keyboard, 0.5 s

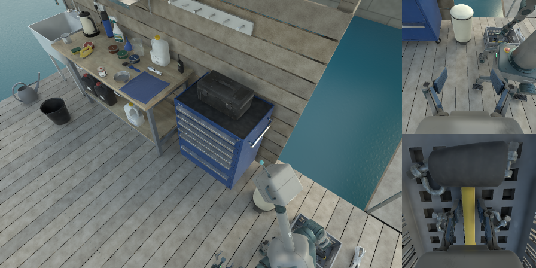R 943 2244 481, -20 97 17, 66 1 75, 35. L 170 1629 244, 57 57 59, 72 -1 -69, 89. Base. Camera 2281, 0 80 60, 100 0 0

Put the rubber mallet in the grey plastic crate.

R> d2 r6
